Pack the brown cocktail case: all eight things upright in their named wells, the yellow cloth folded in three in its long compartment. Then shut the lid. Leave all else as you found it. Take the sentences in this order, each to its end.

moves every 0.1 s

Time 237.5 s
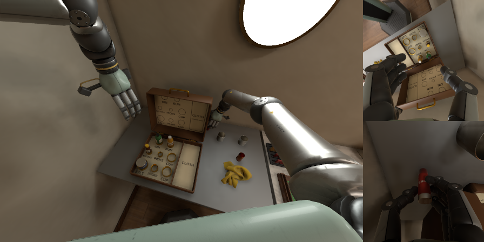C548 R555676399465594500499500400022t500481645i523512647m500520647r477505646e576574326 L450579337500600500431500573073t500546645i523456646m500455647r477456646e404494277 E492548

Rt500527486i500483493m500484494r500489493
Rt500528485i500484493m500482493r500488494
Rt500525487i500485493m500478492
Rt500520489i500493497m500471489
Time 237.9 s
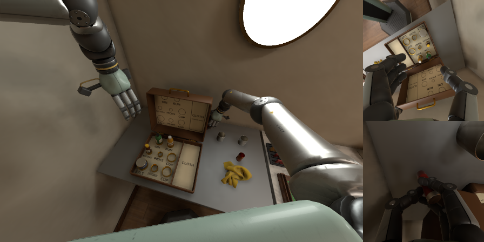C548 R555676399465594500499500400016t500493640i523496640m500527648r477493640e576574326 L450579337500600500431500573073t500546645i523456646m500455647r477456646e404494277 E492548

Rt500515493i500503503m500466487r500499501
Rt500509496i500509505m500468487r500503502
Rt500508497i500508505m500468488r500503502
R501497497t500509496i500505503m500469488
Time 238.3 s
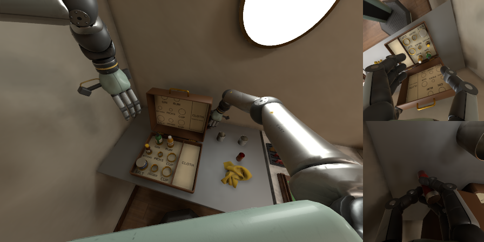C548 R555676399465594500499500400017t500491642i523500643m500526648r477495641e576574326 L450579337500600500431500573073t500546645i523456646m500455647r477456646e404494277 E492548

R508490495
R519482493
R534480490
R545480486t500514494i500503502m500469488r500499500
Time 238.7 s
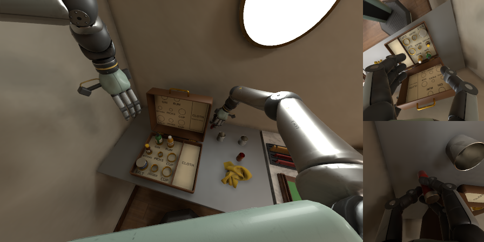C548 R566670396465594500498500400017t500490642i523500643m500525648r477495641e586568324 L450579337500600500431500573073t500546645i523456646m500455647r477456646e404494276 E492548

R546475486
R538470486t500515493m500469487r500498499
R515469478499504500500t500516492i500502501m500468487r500498499e536480484
R492470468498509499500e543483477
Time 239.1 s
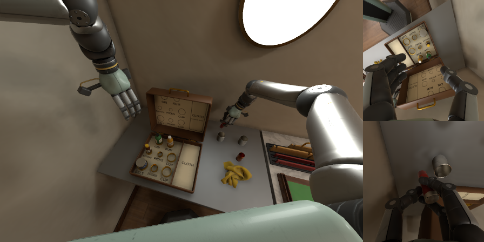C548 R577658388465593502494499400017t500490643i523499644m500525648r477494641e603558318 L450579337500600500431500573073t500546645i523456646m500455647r477456646e404494276 E492548

R478479459498513499500t500517491m500467486r500498499e543490471
R473490453498515499500t500518490i500501501m500466485r500498499e537497471
R472497450498516500500t500520489i500500501m500465485r500497499e531501473
R471499450498515500500
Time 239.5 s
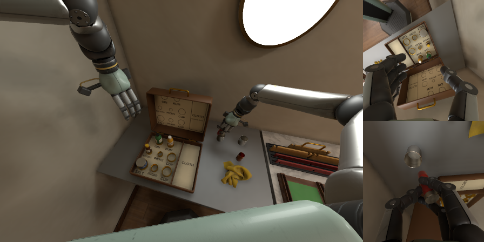C548 R568655371467594506474498403016t500491642i523499644m500525648r477492640e621556305 L450579337500600500431500573073t500546645i523456646m500455647r477456646e404494277 E492548

R470498452498515500500t500521489m500464484r500498499
R467499453497516500500t500519490i500501500m500465484
R462499460497517501500t500514493i500504501m500467486r500503501
R456499467497518501500t500517491i500502501m500466485r500501501
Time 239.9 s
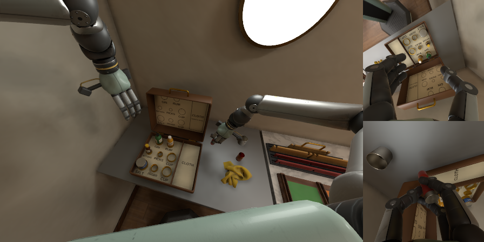C548 R551655351469594512449494414016t500491642i523500644m500525648r477491640e627558299 L450579337500600500431500573073t500546645i523456646m500455647r477456646e404494277 E492548

R450499478497517501500t500519489i500500501m500464483r500499500
R445499487497516501500t500521488m500463483e469502531
R444499493497516500500i500499500r500497499e461504535
R444498496497516500500e457506534
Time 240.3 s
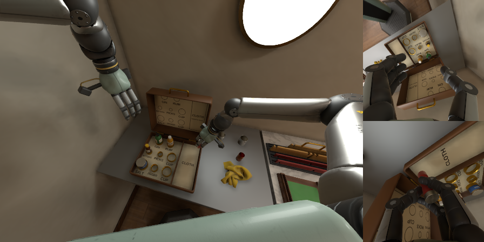C548 R528655346473595515430491429016t500491642i523499645m500525648r477489639e615560310 L450579337500600500431500573073t500546645i523456646m500455647r477456646e404494277 E492548

R444499496498516501500m500462482e453505532
R444499496498516501500t500519490i500501500m500463483r500501500
R445498496498516501500t500514494i500504502m500466485r500504502
R444498496498516502500t500513494i500505502
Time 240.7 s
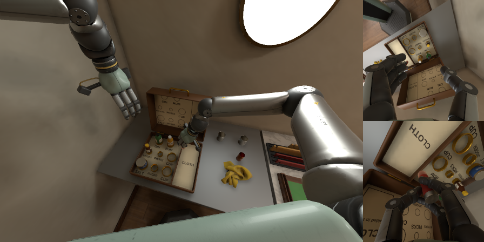C548 R505654346476595518415488448017t500490643i523499644m500525648r477491640e594562322 L450579337500600500431500573073t500546645i523456646m500455647r477456646e405494277 E492548

R445499496498516502500
R445500496498516501500m500467486
R445501497499516501500e440505510
R447504496499515501500
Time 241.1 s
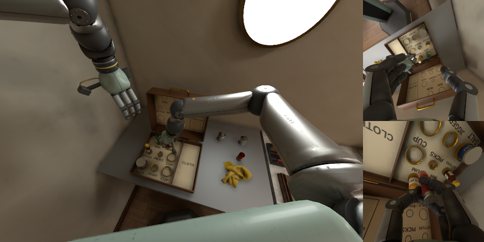C548 R481655345479595521406486470017t500490643i523500645m500525648r477492641e570565328 L450579337500600500431500573073t500546645i523456646m500455647r477456646e405494277 E492548

R456513496499512502500t500516492m500466485
R469522497499509501500t500518491i500503502m500465484r500498499
R484523498500505501500t500521489i500501501m500463483r500497498
R495518499501502501500t500522488m500463482r500496498
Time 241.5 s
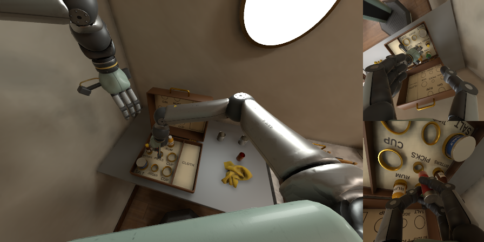C548 R470664344480595523403484481016t500490643i523500645m500525648r477491640e554572328 L450579337500600500431500573073t500546645i523456646m500455647r477456646e405494277 E492548

R501510499m500462481
hold
hold
hold
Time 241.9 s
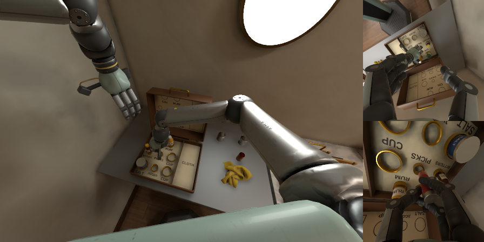C548 R469665344480595523403484482016t500490643i523500645m500525648r477488639e553573327 L450579337500600500431500573073t500546645i523456646m500455647r477456646e405494277 E492548

hold
hold
R502499500
R502499501
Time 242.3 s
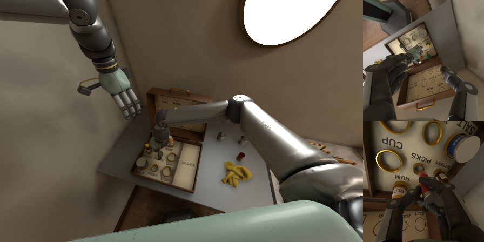C548 R470665344480595523403484481016t500490643i523500645m500525648r477488639e554573327 L450579337500600500431500573073t500546645i523456646m500455647r477456646e405494277 E492548

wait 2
R501499499
hold
R502500499
R503502498
R504503497499500499500
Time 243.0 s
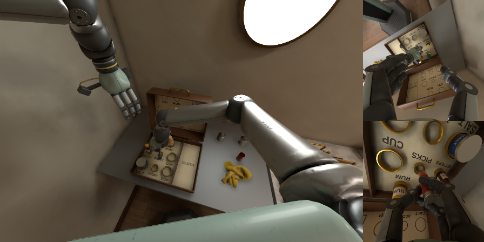C548 R470666345480595523403484482016t500490643i523500645m500525648r477488639e554574327 L450579337500600500431500573073t500546645i523456646m500455647r477456646e405494277 E492548

R505503497
R504503497
R503504498
R502505498
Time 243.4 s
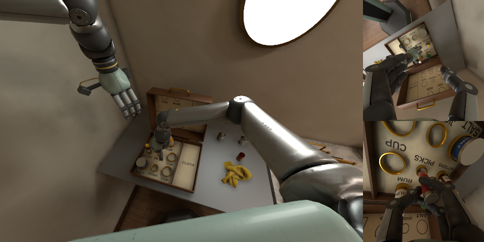C548 R471668344481596522403485482016t500490643i523500645m500525648r477488639e555575327 L450579337500600500431500573073t500546645i523456646m500455647r477456646e405494277 E492548

R502505499i500502502
R501505499
R501504499
R501505498
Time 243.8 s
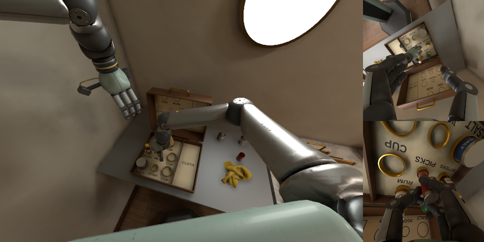C548 R472670344481596522403485482016t500490643i523500646m500525648r477488639e555576327 L450579337500600500431500573073t500546645i523456646m500455647r477456646e405494277 E492548

R501505499
R500505499
R501505499t500517492i500505501m500464483r500502501
R501505499t500513494i500507502m500468486r500504502
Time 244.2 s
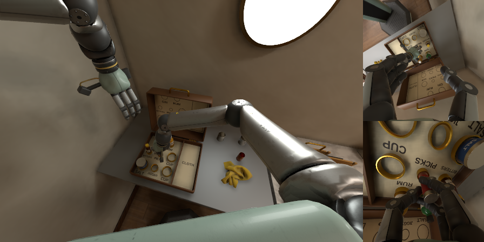C548 R471673344481596522403485482016t500490643i523500646m500525648r477488639e554578326 L450579337500600500431500573073t500546645i523456646m500455647r477456646e405494277 E492548

R501505499
R501503498r500503502
hold
R501500499
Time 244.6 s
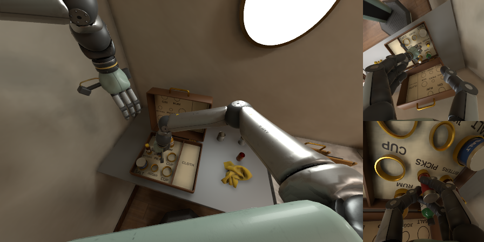C548 R472674344481596522403485482017t500490644i523502646m500524648r477492641e554579326 L450579337500600500431500573073t500546645i523456646m500455647r477456646e405494277 E492548

hold
Rt500515493i500503502m500467486r500499500
Rt500508497i500502501m500483495
Rt500499500i500500499m500499500r500500499
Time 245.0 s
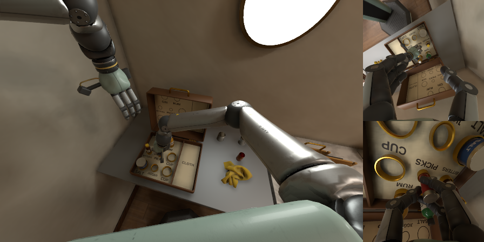C548 R472675344481596522403485482017t500489644i523501646m500525648r477492642e554579326 L450579337500600500431500573073t500546645i523456646m500455647r477456646e405494277 E492548

Ri500501500m500501500r500501500
Rt500499500i500502500r500502500
Rt500499500m500500499r500502501
Rt500499500i500503501r500503501
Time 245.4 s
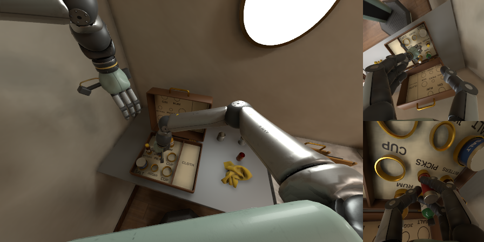C548 R472675344481596522403485482022t500488644i523502645m500527648r477493641e554579326 L450579337500600500431500573073t500546645i523456646m500455647r477456646e405494277 E492548

Rt500495500i500507501m500503500r500506501
Rt500489500i500516500m500506499r500517503
Rt500487500i500521500m500509499r500524504
Rt500486500i500519500m500509499
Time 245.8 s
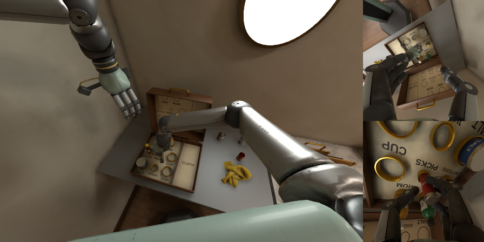C548 R472675344481596522403485482035t500480644i523515646m500532647r477507644e554579326 L450579337500600500431500573073t500546645i523456646m500455647r477456646e405494277 E492548

Rt500487501i500516501m500509500r500522503
Rt500487501i500513501m500510500r500519501
Rt500487501i500512501m500511500r500518501
Rt500487500i500512500m500511500r500515500
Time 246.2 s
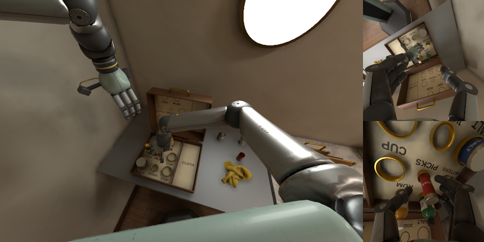C548 R472675344481596522403485482061t500465645i523533647m500544647r477531647e554579326 L450579337500600500431500573073t500546645i523456646m500455647r477456646e405494277 E492548

Rt500490500i500510500m500509500r500511500
Rt500494500m500504500
Ri500503500
Rm500499500
Rm500498500
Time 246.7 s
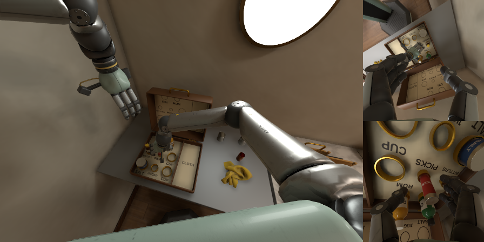C548 R472675344481596522403485482077t500456645i523542647m500551647r477542647e554579326 L450579337500600500431500573073t500546645i523456646m500455647r477456646e405494277 E492548

Rm500497500
R502492499m500497500e501492502
R504480499m500497500
R513471499499500499500m500497500
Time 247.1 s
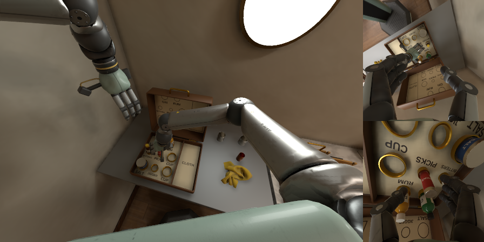C548 R473670344481596522403485482074t500456645i523542647m500548647r477542647e555576327 L450579337500600500431500573073t500546645i523456646m500455647r477456646e405494277 E492548

R529468497498500499500m500497500
R543474497498500498500m500496500
R552486497497501498500
R555496497497500497500m500497500e544493496
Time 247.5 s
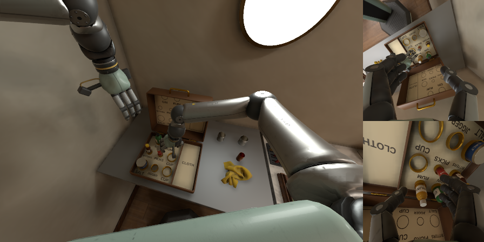C548 R491661343483597519402486483070t500456645i523542647m500544647r477542647e570570328 L450579337500600500431500573073t500546645i523456646m500455647r477456646e405494277 E492548

R556499498497500497500e546493493
R555500497497500497500e544492491
R555500496497500497500
R555499497497500497500
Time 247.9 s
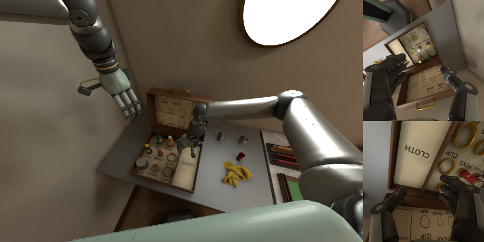C548 R515661341487598515402490483069t500456645i523542647m500543647r477542647e590567323 L450579337500600500431500573073t500546645i523456646m500455647r477456646e404494277 E492548

R555499497497500497500
R555500497497500497500
R555500497497500497500e538491479
R555499497497500497500
